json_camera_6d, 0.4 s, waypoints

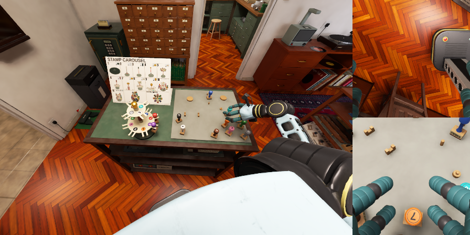R 291 -25 641, -48 1 88, 74 -53 41, 37, tips 18 -27 131, 19 26 131, -19 27 131, -19 -26 132. L -509 179 144, 0 61 79, 90 -34 27, 112, tips 19 66 131, 19 -66 131, -19 -66 131, -19 66 131. Base. Head -26 52. Camera 622, 0 -61 -79
{"right": {"position": [0.291, -0.025, 0.641], "rotation": [-0.474, -0.846, -0.245, 0.740, -0.534, 0.409], "gripper": 0.037, "thumb": [0.018, -0.027, 0.131], "index": [0.019, 0.026, 0.131], "middle": [-0.019, 0.027, 0.131], "ring": [-0.019, -0.026, 0.132]}, "left": {"position": [-0.509, 0.179, 0.144], "rotation": [-0.434, -0.712, 0.552, 0.901, -0.343, 0.266], "gripper": 0.112, "thumb": [0.019, 0.066, 0.131], "index": [0.019, -0.066, 0.131], "middle": [-0.019, -0.066, 0.131], "ring": [-0.019, 0.066, 0.131]}, "base": [0.000, 0.000, 0.000], "head": [-0.451, 0.916]}

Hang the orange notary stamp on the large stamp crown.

{"right": {"position": [0.293, 0.000, 0.676], "rotation": [-0.458, -0.858, -0.232, 0.764, -0.513, 0.390], "gripper": 0.036, "thumb": [0.019, -0.026, 0.132], "index": [0.019, 0.027, 0.131], "middle": [-0.019, 0.027, 0.131], "ring": [-0.019, -0.026, 0.132]}, "left": {"position": [-0.509, 0.179, 0.144], "rotation": [-0.434, -0.712, 0.552, 0.901, -0.343, 0.266], "gripper": 0.112, "thumb": [0.019, 0.066, 0.131], "index": [0.019, -0.066, 0.131], "middle": [-0.019, -0.066, 0.131], "ring": [-0.019, 0.066, 0.131]}, "base": [0.000, 0.000, 0.000], "head": [-0.450, 0.915]}
